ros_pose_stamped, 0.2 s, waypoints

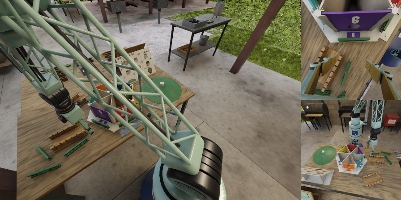R 620 287 123, 0 0 -100, -94 -34 0, 124. Base. Camera 43 162 848, 53 -40 -74, -61 -80 0
pose: {position: {x: 0.6196, y: 0.2867, z: 0.1226}, orientation: {x: 0.820, y: -0.573, z: 0.001, w: 0.001}}
gripper: {position: 0.1242}
base: {forward: 0.0000, left: 0.0000, turn_left: 0.000}

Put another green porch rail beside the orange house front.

pose: {position: {x: 0.6048, y: 0.3354, z: 0.1154}, orientation: {x: 0.792, y: -0.611, z: -0.003, w: -0.001}}
gripper: {position: 0.0916}
base: {forward: 0.0000, left: 0.0001, turn_left: 0.000}
